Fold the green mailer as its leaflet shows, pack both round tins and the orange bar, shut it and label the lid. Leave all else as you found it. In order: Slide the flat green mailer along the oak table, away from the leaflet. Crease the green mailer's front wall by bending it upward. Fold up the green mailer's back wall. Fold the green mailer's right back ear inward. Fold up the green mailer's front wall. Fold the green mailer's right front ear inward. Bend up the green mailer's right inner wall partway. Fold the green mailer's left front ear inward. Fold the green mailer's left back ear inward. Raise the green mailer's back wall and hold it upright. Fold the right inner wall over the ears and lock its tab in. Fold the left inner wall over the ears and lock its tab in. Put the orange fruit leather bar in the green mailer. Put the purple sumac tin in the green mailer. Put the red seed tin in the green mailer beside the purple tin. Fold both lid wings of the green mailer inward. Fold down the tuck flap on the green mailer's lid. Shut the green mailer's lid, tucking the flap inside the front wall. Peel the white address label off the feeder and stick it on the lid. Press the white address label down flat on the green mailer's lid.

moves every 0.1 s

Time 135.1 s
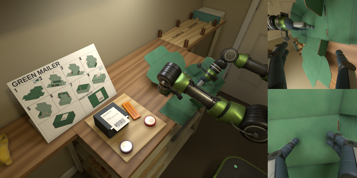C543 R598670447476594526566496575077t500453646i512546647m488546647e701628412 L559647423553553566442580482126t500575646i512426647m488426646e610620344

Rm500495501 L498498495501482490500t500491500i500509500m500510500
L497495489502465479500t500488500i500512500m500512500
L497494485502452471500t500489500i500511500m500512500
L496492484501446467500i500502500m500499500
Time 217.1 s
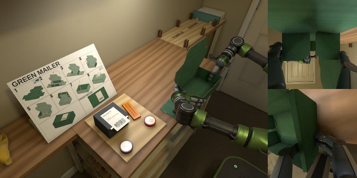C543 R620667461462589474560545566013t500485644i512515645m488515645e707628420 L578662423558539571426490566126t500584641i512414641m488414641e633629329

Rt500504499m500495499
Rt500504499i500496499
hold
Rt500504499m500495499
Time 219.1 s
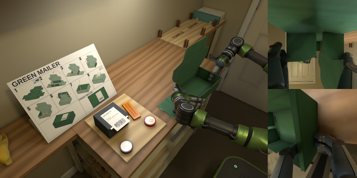C543 R620667461461588473560546566009t500486644i512513645m488513646e707628420 L578662423559539571426491567126t500592636i512414641m488418644e633629329

R501500500497500503500t500502500i500498500m500498500
R501500500496500504500m500499500
R501500500495500504500t500501500i500499500
R501500500495500504500m500499500
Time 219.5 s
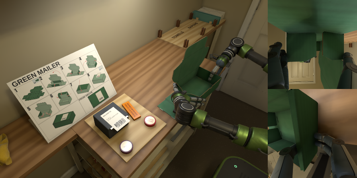C543 R620667461459586470558550564011t500485645i512513646m488513646e707628421 L578662423559539571426491567126t500592636i512414641m488418644e633629329

R501500500496500504500m500499500
R501500500497500503500t500501499i500500501m500500501
hold
hold
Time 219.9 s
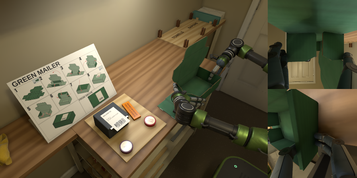C543 R620667461456584467557554562013t500483645i512514646m488513646e707628422 L578662423559539571426491567126t500592636i512414641m488418644e633629329

hold
R501501499t500505498i500499499m500499499
R500503499t500511496i500495498m500495498
R500504499t500517493i500490496m500490496
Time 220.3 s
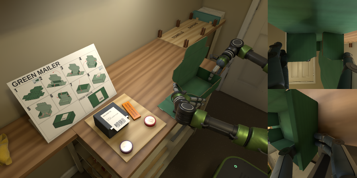C543 R620667461456584467556554562011t500485644i512513646m488513646e707628422 L578662423559539571426491567126t500592636i512414641m488418644e633629329

R501505499t500518492i500489496m500489496
R501506499
R500508499t500515493i500489496m500489496 Lm500501500
R500509499 Lt500498501
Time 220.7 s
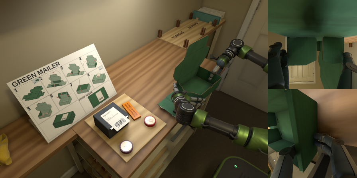C543 R620667461456584467556554562009t500486644i512512645m488512645e707627422 L579662423559540571426490567126t500592636i512414641m488420645e633629329

R500511499 Lt500497501
R500512498 Lm500498499
R499512498i500490496m500490496 Lt500497502m500497498
R499512497
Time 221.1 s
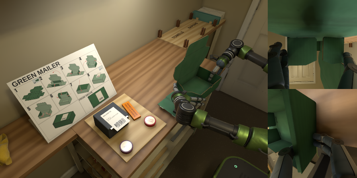C543 R621668462456584468557554562008t500484644i512509643m488509643e707627422 L579662423559540571426490567126t500591636i512414641m488421646e633629329

R499512497 Lt500498501
Lm500498499
R499511497
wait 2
Rt500516494i500495500m500495500
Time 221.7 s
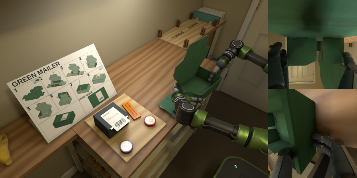C543 R621669462455584468556554562007t500483644i512508642m488508642e707627422 L579662423558540571426490566126t500591636i512414641m488420645e633629329

Rt500514495i500496501m500497501
Rt500512496i500497501m500498501
R499510497i500497501
R499509497t500511497i500497500m500497500
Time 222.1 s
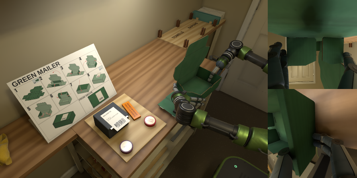C543 R620670462456584468556554562009t500483644i512509644m488509643e707627422 L579662423558540571426490566126t500591636i512414641m488420645e633629329

R499510497t500510497i500498500m500498500
R499511497
R499511497
R500511497t500509497
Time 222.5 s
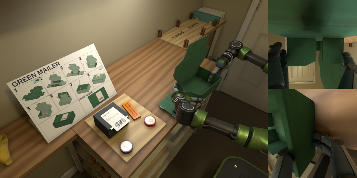C543 R620670462456583468556554562009t500484644i512510644m488509643e707627422 L579662423558540571426490566126t500591636i512414641m488420645e633629329

R500511497
hold
Ri500498500m500498500
hold
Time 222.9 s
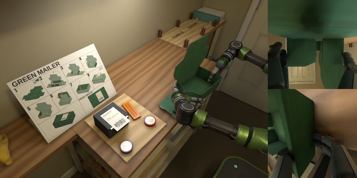C543 R620671462455583468556554562009t500484644i512510644m488509644e707627422 L579662423558540571426490566126t500591636i512414641m488420645e633629329

hold
hold
R500511497
R500512497t500513496i500495499m500495499
